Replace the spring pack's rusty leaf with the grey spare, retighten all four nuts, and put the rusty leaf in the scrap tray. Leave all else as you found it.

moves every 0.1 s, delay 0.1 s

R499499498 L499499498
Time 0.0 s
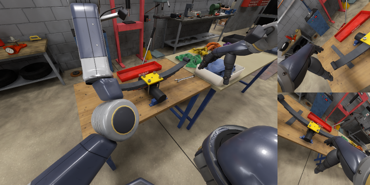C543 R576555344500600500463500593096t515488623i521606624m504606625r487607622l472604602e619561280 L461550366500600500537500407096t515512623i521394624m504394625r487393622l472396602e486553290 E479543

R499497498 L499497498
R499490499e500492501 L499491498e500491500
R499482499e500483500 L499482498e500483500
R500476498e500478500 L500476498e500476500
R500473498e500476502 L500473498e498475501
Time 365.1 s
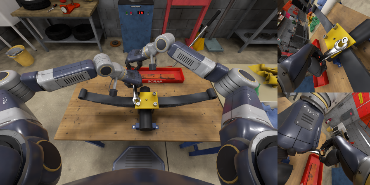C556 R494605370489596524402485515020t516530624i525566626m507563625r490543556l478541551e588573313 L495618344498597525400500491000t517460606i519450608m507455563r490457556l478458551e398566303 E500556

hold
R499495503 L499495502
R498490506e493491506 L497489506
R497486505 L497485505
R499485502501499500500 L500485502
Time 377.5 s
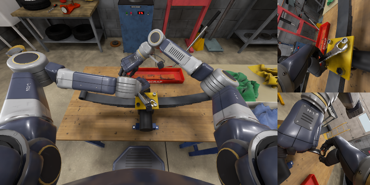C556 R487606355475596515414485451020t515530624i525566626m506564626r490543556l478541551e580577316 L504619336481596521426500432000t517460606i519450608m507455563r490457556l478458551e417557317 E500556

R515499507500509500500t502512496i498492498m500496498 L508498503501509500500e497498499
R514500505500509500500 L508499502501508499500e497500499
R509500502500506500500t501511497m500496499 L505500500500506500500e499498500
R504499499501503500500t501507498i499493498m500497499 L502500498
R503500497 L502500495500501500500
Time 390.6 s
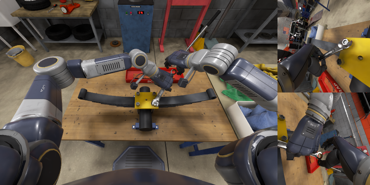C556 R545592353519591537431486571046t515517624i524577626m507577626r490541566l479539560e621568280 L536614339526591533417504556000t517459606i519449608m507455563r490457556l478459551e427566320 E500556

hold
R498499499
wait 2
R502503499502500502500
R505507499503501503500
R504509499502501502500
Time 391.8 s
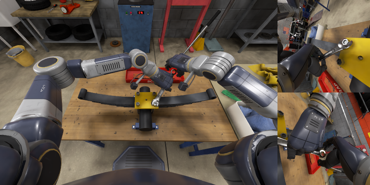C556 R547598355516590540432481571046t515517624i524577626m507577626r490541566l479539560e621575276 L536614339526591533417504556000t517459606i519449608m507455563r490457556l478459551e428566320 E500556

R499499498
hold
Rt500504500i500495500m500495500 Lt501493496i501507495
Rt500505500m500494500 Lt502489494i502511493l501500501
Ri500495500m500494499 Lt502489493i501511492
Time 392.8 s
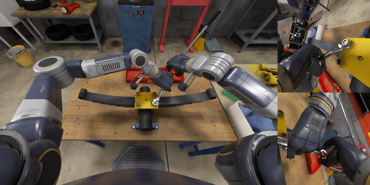C556 R547598355516590540432481571027t515524624i524566626m507566626r490541566l479539560e621575276 L536614339526591533417504556000t516459606i520450608m507455563r490457556l479459551e427566320 E500556

Rt500504500i500494500
Ri500498499m500498499
Rt501513497i499495498m499495497r500500498l500500498
Rt502521493i498491496m499492495r500500497l500500497
Rt502523492i498489496m499490495l501500497
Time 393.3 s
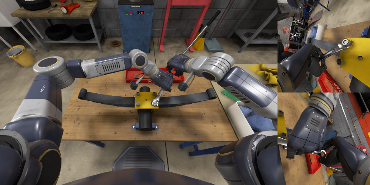C556 R547598355516590540432481571023t515526625i524563626m506563625r490540566l479539559e621575276 L536614339526591533417504556000t516459606i520450608m507455563r490457556l478458551e427566320 E500556

Rt502522493i498487496m500489496r500500497l501501497
Rt501515496i498490497m500493498r500500497
Rl500500498
Rr500500497l500500498
Rl500500498 L497500495501501500500
L496501492502501501500
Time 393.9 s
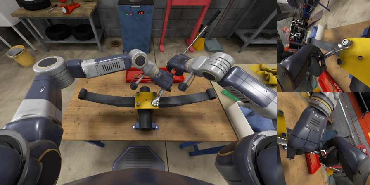C556 R547598355516590540432481571020t515527624i524563625m506562625r491540560l479540554e621575276 L535614339526591533417504556000t516459606i520450608m507455563r490457556l478458551e427566320 E500556

Rr499501497l500501498 L495502491502500502500
L495501491501500502500
L496500493
hold
Rm500494498r500501499l500501499
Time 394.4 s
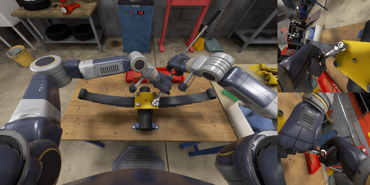C556 R547597354516590540432481571020t515527624i524563625m506562625r490542557l478541551e621575276 L534615336524591535417500556000t516459606i520450608m507455563r490457556l478458551e426565320 E500556

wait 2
R500504501498500501500 L499500498498500501500
R501508503496500502500r500501499 L500502498496500502500
R501509503495499503500 L500503499495500503500e509498503
R500509503495499503500 L500503500494500503500
R500509503494500503500e500498503 L500503500494500503500
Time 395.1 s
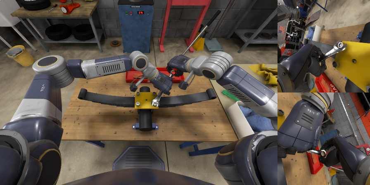C556 R548600356514593535432483571021t515527624i524563625m506562625r490542556l478542551e621576276 L534616336521593530417501556000t516459606i520450608m507455563r490457556l478458551e428564321 E500556

R500509503494500503500 L499503499495499503500
R500509502495499503500 L499503499495499503500
R500508502496499502500 L499503500495500502500
R500505501497500501500 L500502499497500501500
Rt502517495i499489497m500493497 L499500499
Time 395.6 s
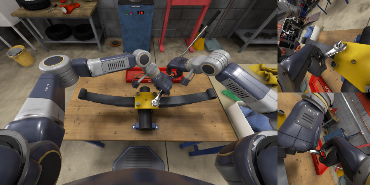C556 R548606358508596526432486572020t515527624i524563625m506562625r490543556l478542551e620576276 L534619336516597520417502556000t516459606i520450608m507455563r490457556l478458551e432566322 E500556

Rt501516496i499490497m500494498
hold
hold
R499500499t501517495i498489496m500493497 L499501500
R499501499501500499500t501516496i498490497 L499502500501500499500
Rt501517495i498489496
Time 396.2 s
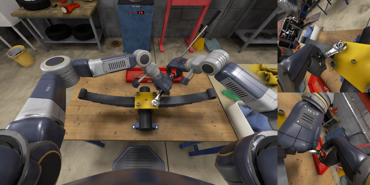C556 R549607358508596525432487572020t515527624i524562625m506562625r490543556l478542551e620577277 L534620337516597520417503555000t516459606i520450608m507455563r490457556l478458551e432566322 E500556

R500500498t502519494i498488496m500492497 L500500499
R506499494500505500500t501517495i498489496m500493497 L503500496500506500500
R513499488500511500500 L506500494500512500500
R516499484500514500500t502519494i497488496 L507499492500513500500
R515499484500513499500t502521493i497486495m500491496 L507499492500512500500
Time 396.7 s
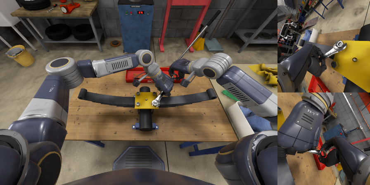C556 R554607354512596524443487581020t515528624i524563625m506562625r490543556l478542551e622578272 L537620335519597517425503566000t516459606i520450608m507455563r490457556l478458551e437568322 E500556

R509499490500508499500t502521493m500490496 L504499495500508500500e511498502
R503500496 Le504497501
R500500498i498485495
hold
Lt503490495i501509494m500499499r499499498l500500499
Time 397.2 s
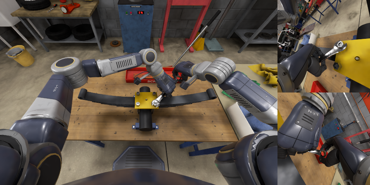C556 R556607352514596523449487585020t515528624i524563626m506562625r490543556l478542551e622579270 L538620334520597516430503571000t516459606i520450608m507455563r490457556l478458551e439568322 E500556

Lt502496498i501504497m500499497l500499498
Lt502500499i500500499m500499498l500500499
L500499498m500501502r500501502l501501501
Lt501500499m500502505r500502503l501502503
Li500501499m500502506r500502504l501502504
Lr500501503
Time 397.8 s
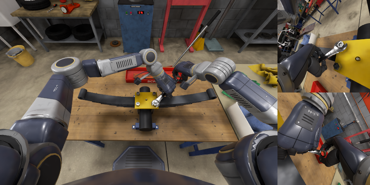C556 R556607352514596523449487585020t515529624i524563626m506562625r490543556l478542551e622579270 L538620334520597516430503571000t517460605i520449607m507456564r490458557l478459552e439568322 E500556

Lr500500502
R502499496500502500500 L500499498501502500500m500500501
R507499490499506500500 L502499495501507500500m500500501r500500501
R508500489499507500500 L503499495500507500500l500500501
hold
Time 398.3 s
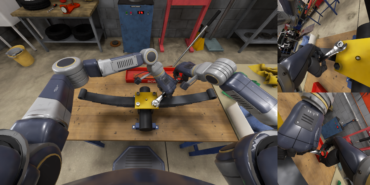C556 R558607350515596522454487588019t515529624i525564626m506563625r490543556l478542551e623580267 L539620333521597515435503576000t517460605i520449607m507456567r490458560l478460554e442568322 E500556

Rt502518494i496482494m500488495
Lm500500501l501500500
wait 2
L500500498
hold
Li500502499
hold
L501499498
hold
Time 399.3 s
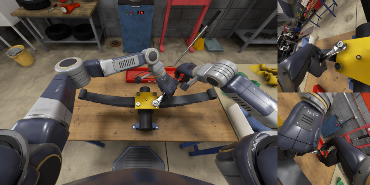C556 R558607349515596522455487588019t515530623i524565626m506563626r490543556l478542551e623580267 L539620332521597514436503576000t517461605i520449607m507456567r490458560l479460555e442568322 E500556

R502500495500501499500 L501499497500501500500
R506500490499505499500e502497497 L502500495500505500500
R510500486499508499500 L503500494500508500500
R509500488499506499500t503517494i498483495 L503499494501506500500
R507501490
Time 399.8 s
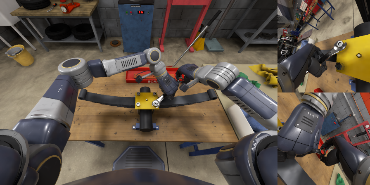C557 R560607347516596522462486591019t514536622i526570627m506568627r490543556l478542551e624580264 L541620330523597512442503581000t517461605i520449607m507456568r490458560l479460555e445569322 E500556

hold
hold
Rt502511496i494478494
Lt500498499
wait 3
R500502499498496499500 L499498499500495500500
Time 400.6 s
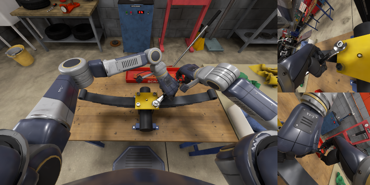C557 R560607346516596522462486591018t515538621i527572628m506570627r490543556l478542551e624580264 L541620330523596513442503582000t517461605i520449607m507456568r490458560l479460555e445569322 E500556

R495502506498491499500 L497498502500490500500
R491501509499489499500 L495499504500489500500t501496498i500503498
R489500510500489500500t503515495i496482495m500487495 L493499505500489500500t502491496i501508496e487497499
R490500507500493500500t503519493i497485496m500490496 Lt502487493i502511493m500499498r500500498l500499498
Rm500492496 L496498501500498500500t502490494i502509494m500500497r500499497
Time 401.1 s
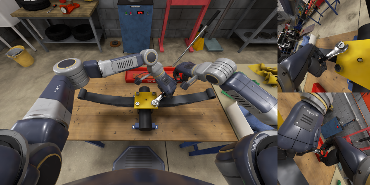C556 R556607352513596523448487585018t515533623i525567627m506563626r490543556l478542551e622578270 L538620334520597516429503571000t517460606i520450607m507456568r490458560l479460555e438568323 E500556

Lt501495497i501504497l500499498
Lt501499499i501500500m500500497r500499497l500499498
Lt501497498i501502498m500499499r500500499l500500499
R499499498 Lt501492495i501507495r500500501l501500500
R500499497 L499498499t502488493i502511493r500500501
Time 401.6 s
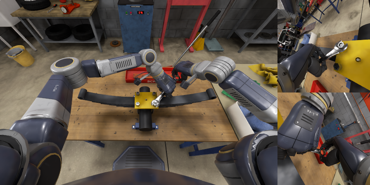C556 R556607352513596523448487584018t514533623i526567627m506564626r490543556l478542551e622578270 L538620334520597516429503570000t517460606i520449607m507456564r490457557l478458552e438568322 E500556

Lm500500499r500500499
Ll500500499
R499499499 L500498500t503488493r500499498
R500499501 L500498501
R501499503 L501498503
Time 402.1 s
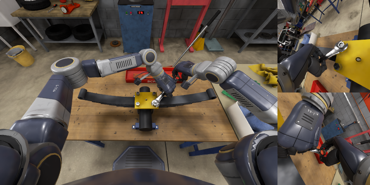C556 R556607352513596523447487584018t515533623i526567627m506564626r490543556l478542551e622578270 L538620334520597516429503570000t517460606i519450607m507455563r490457556l478459551e439568322 E500556

R503498505t501513496i497488497m500494498 L502497505m500500499
R505497507t501514495 L503496506
R504496507t501517494i497487497 L504496506
R502496504t501519493i497486496m500493497 L502497503
Rt501513496i497488497m500495498
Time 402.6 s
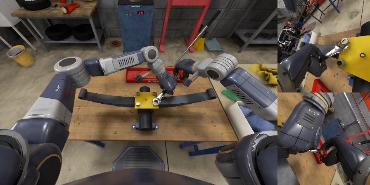C556 R558606355513596523447487584018t515533623i526568627m506564626r490543556l478542551e622577271 L540619338520597516429503570000t517460606i519450607m507455563r490457556l478459551e442568323 E500556

R499499499
hold
R500499499 L499498499
R501495503 L501494503
R503490506e501490506 L503490506
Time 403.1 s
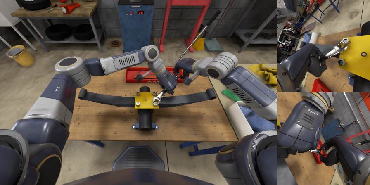C556 R559605356513596523447487584018t514533623i526568627m505564626r490543556l478542551e622577271 L540618338520597516429503570000t517460606i519450607m507455563r490457556l478459551e443567323 E500556

R502486505 L502486504
R500485503500499500500 L500484502501499500500
R492490504500494500500 L495489501501495500500e492491500
R484496507500490500500t500514495i498489497 L490496502500491500500e485494499
R480499510500489499500 L488499503500488500500e482497498
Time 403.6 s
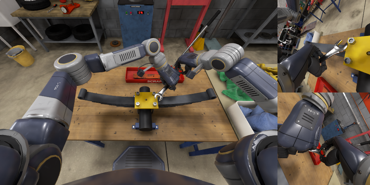C556 R557600359512597523442487581018t514533623i526568627m505564626r490543556l478542551e621573276 L540613340519597518425503566000t517460606i519450607m507455563r490457556l478459551e440564323 E500556

R479500511501488499500 L487500503500487500500e482496498
R476500511501486500500 L486499503500486500500
R473500511500484500500 L484499504500484500500
R470499512500482500500 L483499504500483499500
R469499512500482500500 L483499505500483499500
